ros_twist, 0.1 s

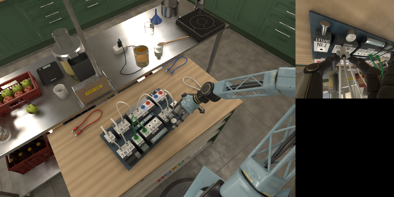R 476 -338 121, 53 30 -80, -27 95 17, 24, tips 0 -25 175, 30 125 157, 0 23 178, -30 124 157. Base. Camera 194 151 1087, 40 -38 -83, -76 -65 -7

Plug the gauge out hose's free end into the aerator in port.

twist: {linear: {x: 0.016, y: 0.003, z: -0.010}, angular: {x: 0.00, y: 0.00, z: 0.00}}
gripper: {position: 0.017}
thumb: {thumb_x: 0.000, thumb_y: 0.011, thumb_z: 0.000}
index: {index_x: 0.000, index_y: 0.000, index_z: 0.000}
middle: {middle_x: 0.000, middle_y: -0.012, middle_z: 0.000}
ring: {ring_x: 0.000, ring_y: 0.000, ring_z: 0.000}
cmd_vel: {linear: {x: 0.000, y: 0.000}, angular: {z: 0.00}}
